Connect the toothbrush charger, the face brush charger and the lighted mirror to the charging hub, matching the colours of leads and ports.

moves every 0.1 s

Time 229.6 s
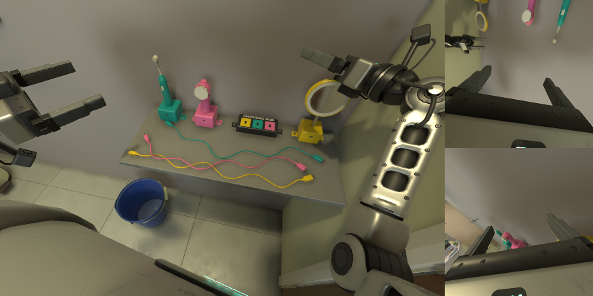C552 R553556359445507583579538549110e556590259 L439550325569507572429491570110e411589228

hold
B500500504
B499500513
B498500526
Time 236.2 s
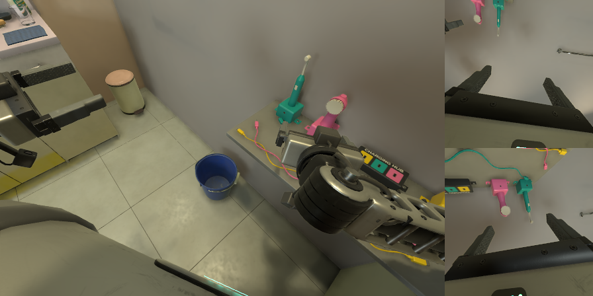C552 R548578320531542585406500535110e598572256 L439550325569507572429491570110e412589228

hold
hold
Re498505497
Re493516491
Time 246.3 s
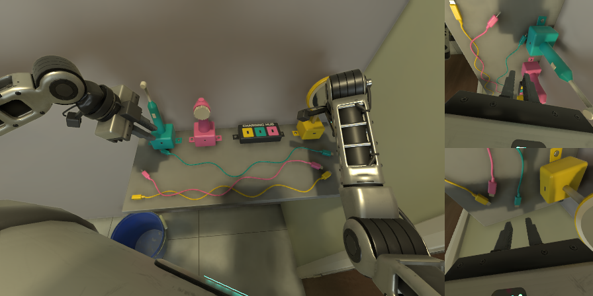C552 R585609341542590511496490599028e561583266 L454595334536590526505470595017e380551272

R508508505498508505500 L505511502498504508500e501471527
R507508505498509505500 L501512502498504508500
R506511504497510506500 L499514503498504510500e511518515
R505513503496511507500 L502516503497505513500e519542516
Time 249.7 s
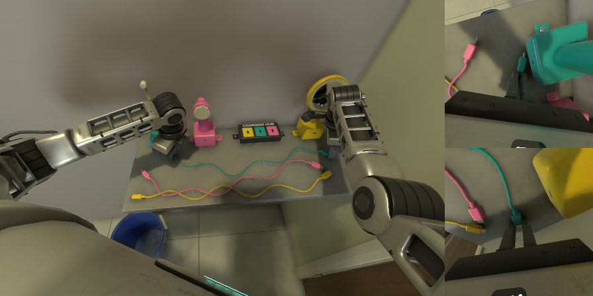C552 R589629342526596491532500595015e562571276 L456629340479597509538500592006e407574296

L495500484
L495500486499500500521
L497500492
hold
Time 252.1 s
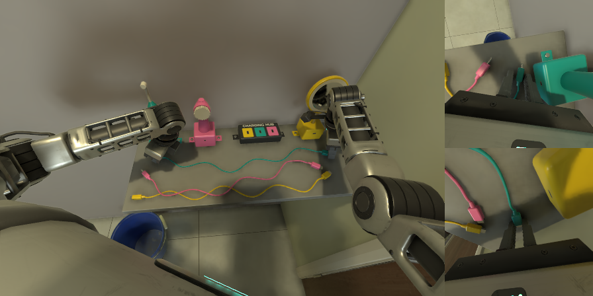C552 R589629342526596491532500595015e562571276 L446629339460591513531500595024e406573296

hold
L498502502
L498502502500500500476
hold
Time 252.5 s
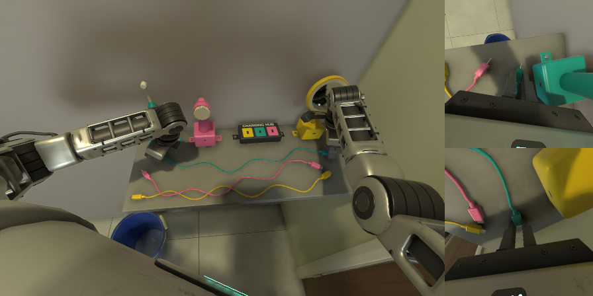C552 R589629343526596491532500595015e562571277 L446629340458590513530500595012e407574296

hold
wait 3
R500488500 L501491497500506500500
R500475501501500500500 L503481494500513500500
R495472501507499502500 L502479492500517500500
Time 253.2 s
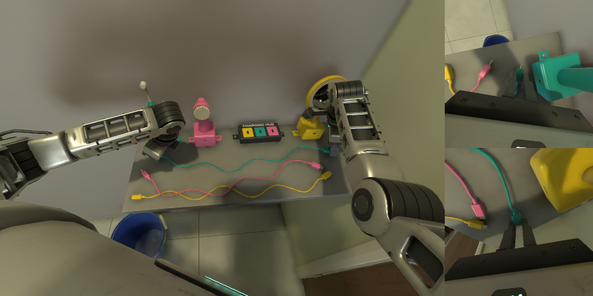C552 R588624342526596492532499595015e562571276 L446625338460590517538500592012e405572296

R489477500513499504500 L501484493500519500500
R484485498516499507500 L499489495500519500500
R480489498515499510500 L499492497500519500500
R477493497512500513500 L498494497500519500500
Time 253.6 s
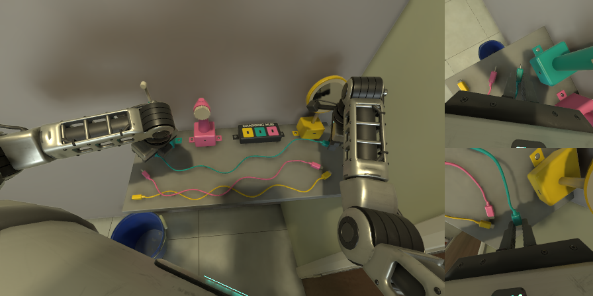C552 R582617342516598513531482593015e558582267 L446619336466590528563500578012e398566294

R475493496509499516500e491512489 L498495497500519500500
R474493494504499518500e493506495 L498495497500519500500
R473493494501499519500e494501500 L498495497499519500500
R473494494499498519500e499500500 L498495497499518500500
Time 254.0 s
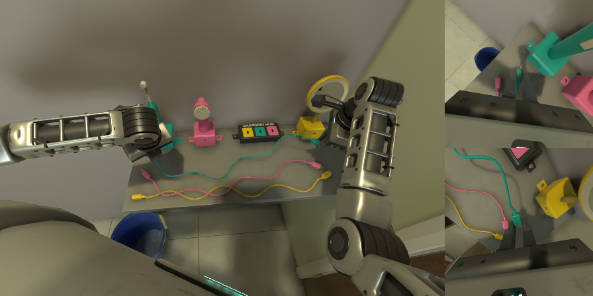C552 R571613340491597521535483592015e554585264 L445617335475590536582500557012e391559291

R475494493498498519500e506501499 L498496496500518500500
R476493493498498519500e507501498 L498496497500519500500
R477492493499498518500e505501498 L498496499500519500500
R481494495499498515500e503501498 L497500503500518499500
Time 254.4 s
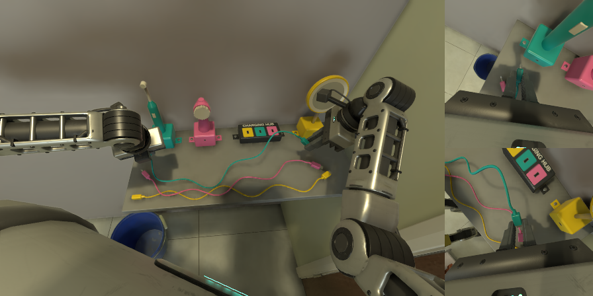C552 R560610337464591518535495594015e556586264 L445615334486590542595500532012e386550288

R486496496499499511500e502501499 L496503506500517499500
R493498498 L496505508500514500500
L496506508500510500500
L498504505500506500500
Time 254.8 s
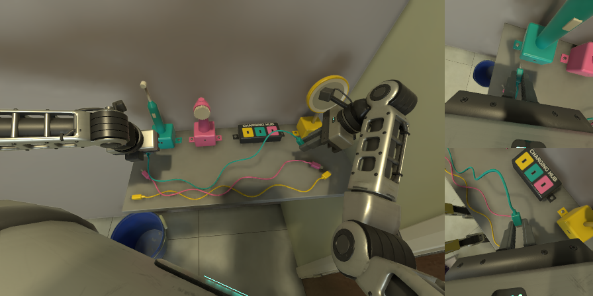C552 R556609336455588517534500594015e557586263 L443617337496590544599500511012e383543286

L499501502
hold
hold
hold
L510505503
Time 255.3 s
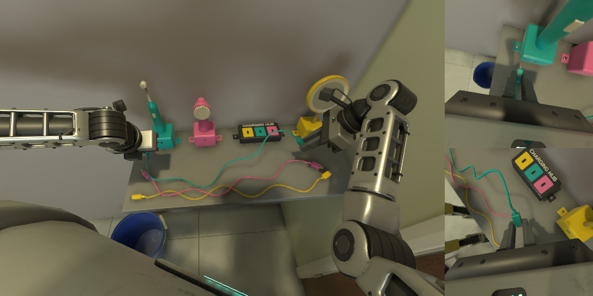C552 R556609336455588517534499594015e557586263 L443617337496590544600500509012e383543286

L519509506499501500500
L519509509
L513506510500501500500
L506503507
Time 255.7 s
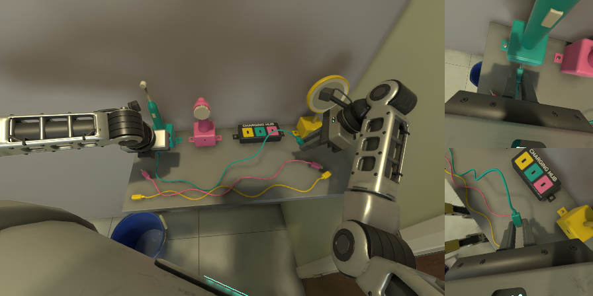C552 R556609336455588517534499594015e557586263 L450621340497590543600500508012e387553289

L501500505
L500499504
L500498505
L500499506
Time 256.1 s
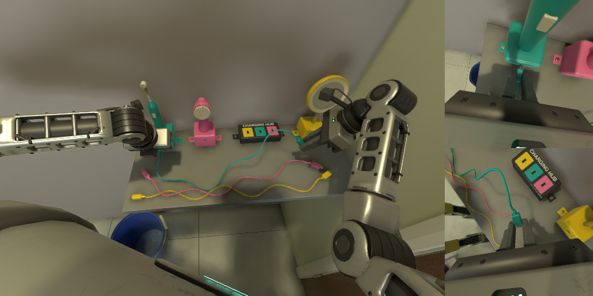C552 R556609336455588517534499594015e557586263 L450621342497591542600500507012e388554290

L500499508
L499500510
L499500511
L499500511
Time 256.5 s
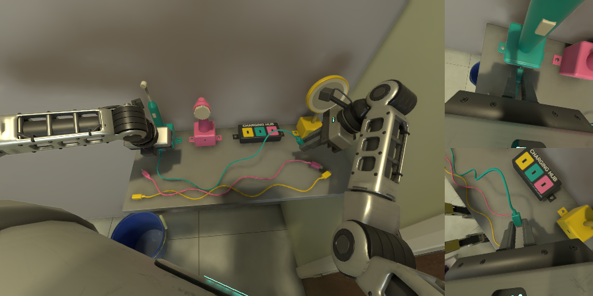C552 R556609336455588517534499594015e557586264 L450621343497591541600500507012e388554290

hold
hold
L499500514
L499500517
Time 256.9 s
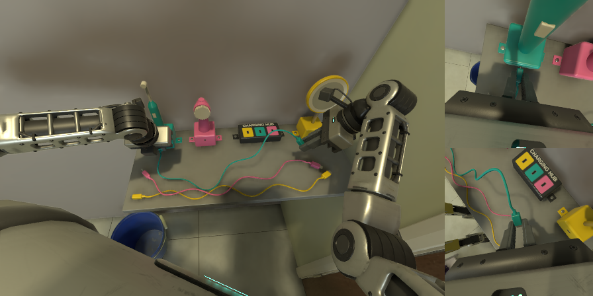C552 R556609336455588517534499594015e557586264 L450621343497591540600500507012e389554291

L498501519
L498501522
L498501522
L498501521
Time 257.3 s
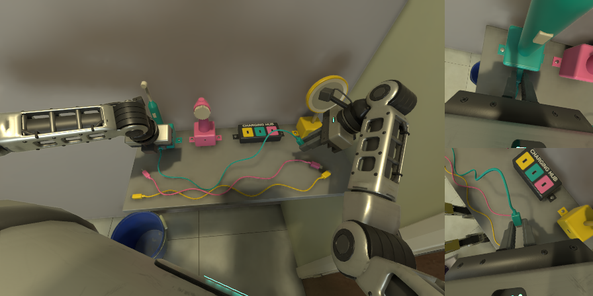C552 R556609336455588517534499594015e557586264 L450621345497592540600500507012e389555292

hold
hold
hold
L498501521
L498501523
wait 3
L499501514
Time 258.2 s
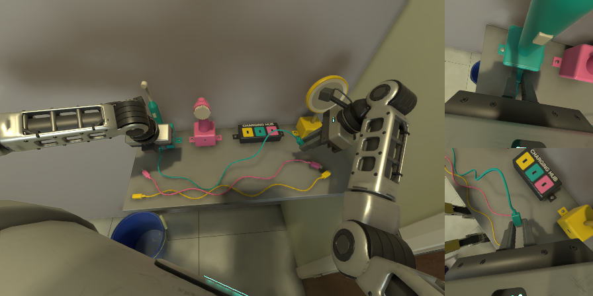C552 R556609336455588517534499594015e557586265 L450621345497592539600500508012e389555292

L499501505
L500501501
L500500499
L501500498
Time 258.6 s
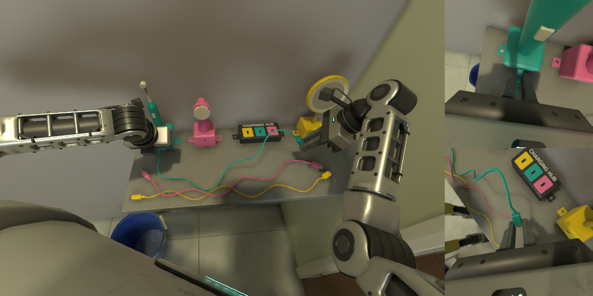C552 R556609336455588517534499594015e557586263 L450621343497590543600500508012e388554290

hold
hold
L500500498500500500515
hold
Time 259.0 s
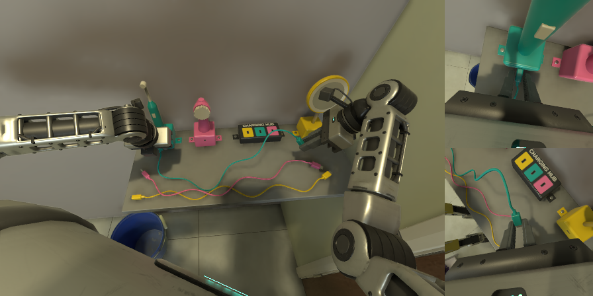C552 R556609336455588517534499594015e557586263 L450621343497590543600500508027e388554290

hold
L500500500
hold
hold
L500489494
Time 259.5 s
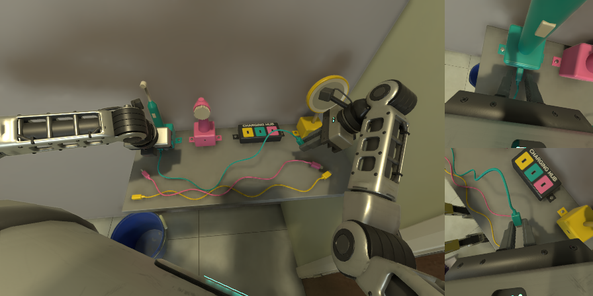C552 R556609336455588517534499594015e557586263 L450621342497590543600500508027e388554289

L503478488500501499500
L516475484499502497500
L531478482499503493500e505502506
L544485486499504490500e511513510
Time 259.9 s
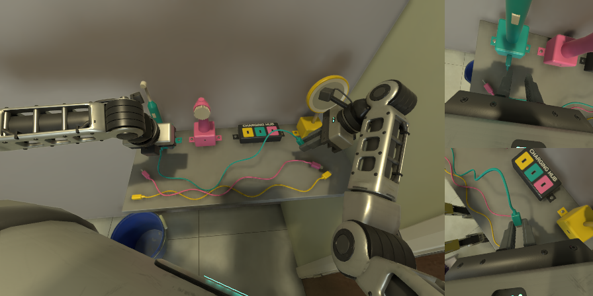C552 R556609336455588517534499594015e557586263 L459610336505590543600493504027e388552290

L552491493499505488500e519523513
L556495496499506487500
L557496497500507487505
L556496497500507487500
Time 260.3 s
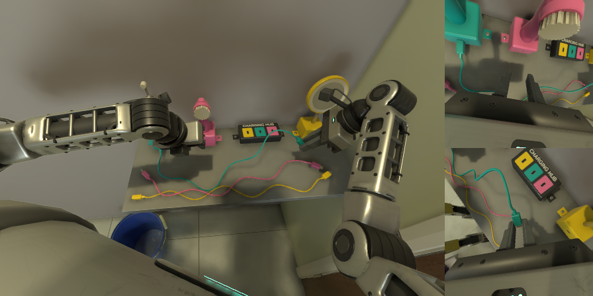C552 R556609336455588517534499594015e557586263 L483608334526588541596474495032e397563296

L556496497499506486500
R500500500500500501500 L556496497499506486500
L556495496500506487500e531520510
L555494496500506487500
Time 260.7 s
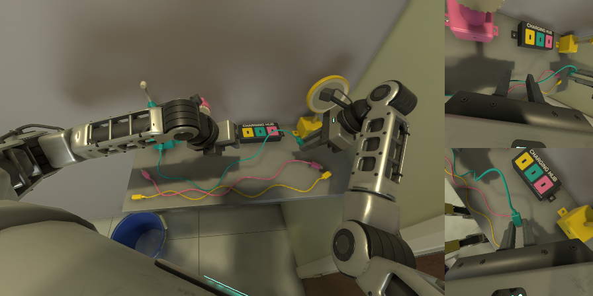C552 R556609336454587517534500594015e557586263 L508606333546581537589456487032e411573300

L555494497499506487500
L555495496499506486500
L555495496500506486500
L553495496500506487500
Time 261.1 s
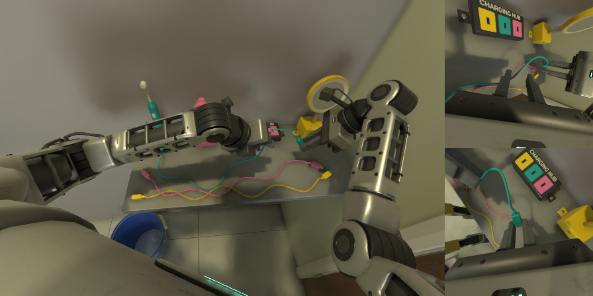C552 R556609336455587517534500594015e557586263 L532604331564570531577439480032e425581302

L550494497500506488500e531508503
L541495497500505490500
L529497498500503493500
L514498499500502496500
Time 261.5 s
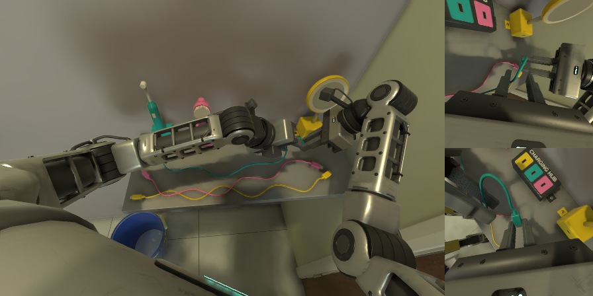C552 R556609336454587517534500594015e557586263 L547602330574562527567430476032e437584303

L504499500
hold
hold
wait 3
L499500500
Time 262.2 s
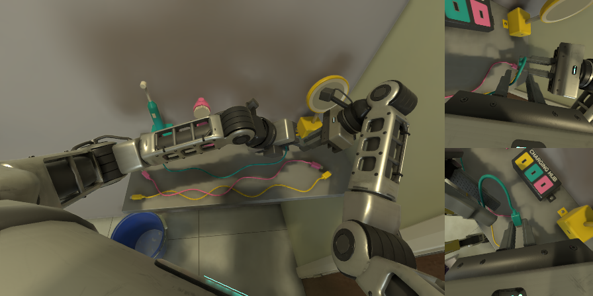C552 R556609336454587517534500594015e557586263 L548602330575561526566429475032e437584303

hold
hold
hold
L504502506499499500496
L509503511
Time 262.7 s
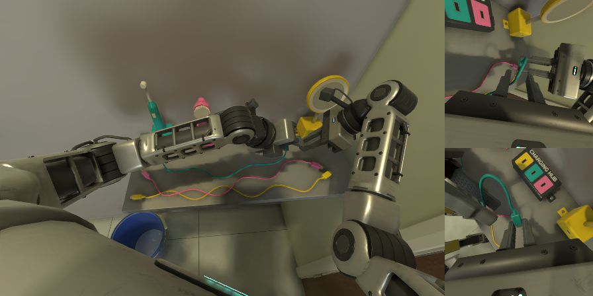C552 R556609336454587517534500594015e557586263 L548602331575561526566429476028e438584303

L511503514499499499500
L510504514
L509505512
L508506507
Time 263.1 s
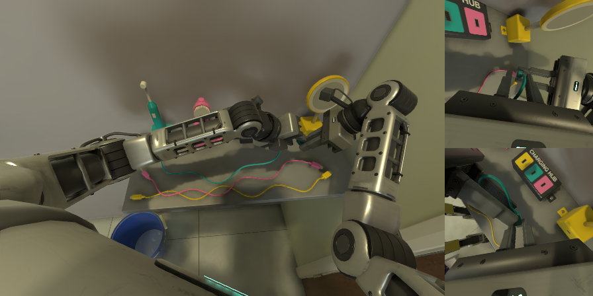C552 R556609336454587517534500594015e557586263 L552604337575561526566428477028e442583304

L506504502
L502501501
hold
L499500500500500501472
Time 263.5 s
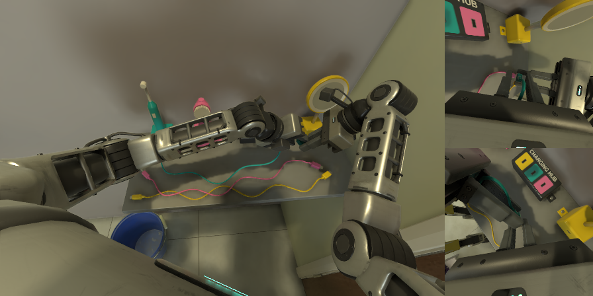C552 R556609336454587517534500594015e557586263 L554605338575561526566428477028e444583304

L500500500
L500500500500500500500
hold
hold
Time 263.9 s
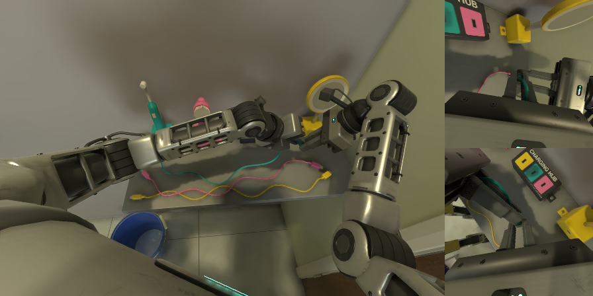C552 R556609336455587517534500594015e557586263 L554605338575561526566429477010e444583305

L500500500
hold
hold
hold
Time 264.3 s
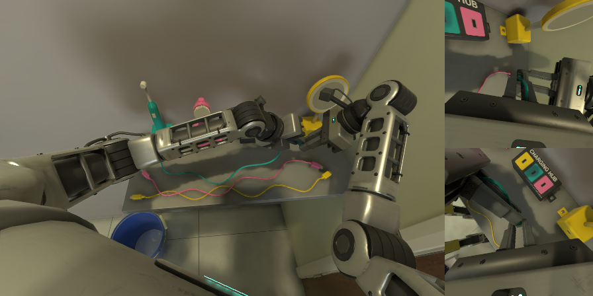C552 R556609336454587517534500594015e557586263 L554605338575561526566429477010e444583305

R500499500500500500517
hold
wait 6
R499501500
hold
